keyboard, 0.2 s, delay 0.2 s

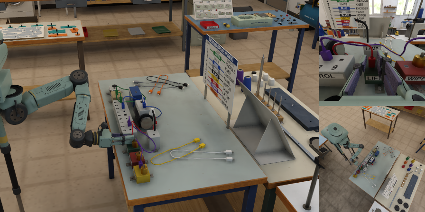R -133 992 1469, 96 13 25, 25 0 -97, 26. Base. Camera 1060, 1 49 87, 100 -1 0

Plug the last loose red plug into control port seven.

> a3 r41 s1 k5 q1 j4
